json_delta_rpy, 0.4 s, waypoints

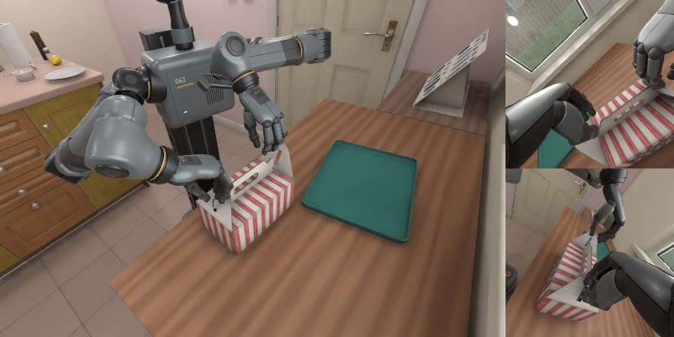R 562 -197 158, 1 11 -99, 6 99 11, 9, tips 17 36 124, 25 63 125, 6 58 125, -14 59 121. L 527 -29 194, 1 0 -100, -98 -17 -1, 18, tips 17 -30 123, 25 -65 125, 6 -65 124, -14 -65 121. Base. Camera 925 -314 539, -64 41 -65, 57 82 -5

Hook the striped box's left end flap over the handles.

{"right": {"position": {"x": 0.2, "y": 1.2, "z": 0.1}, "rotation": {"roll": 0.2, "pitch": 0.1, "yaw": 0.1}, "grip": 0.07, "thumb": {"thumb_x": -0.1, "thumb_y": 0.1, "thumb_z": 0.5}, "index": {"index_x": 0.1, "index_y": -4.1, "index_z": -0.4}, "middle": {"middle_x": 0.0, "middle_y": 0.4, "middle_z": 0.0}, "ring": {"ring_x": 0.0, "ring_y": -1.1, "ring_z": -0.7}}, "left": {"position": {"x": -21.9, "y": 85.6, "z": -7.1}, "rotation": {"roll": 0.1, "pitch": 0.3, "yaw": 0.0}, "grip": 0.19, "thumb": {"thumb_x": -0.1, "thumb_y": 1.3, "thumb_z": -0.1}, "index": {"index_x": 0.1, "index_y": 0.1, "index_z": 0.0}, "middle": {"middle_x": 0.0, "middle_y": 0.3, "middle_z": -0.4}, "ring": {"ring_x": -0.1, "ring_y": 0.1, "ring_z": 0.0}}, "base": {"forward": -0.1, "left": 0.0, "turn_left": 0.0}}
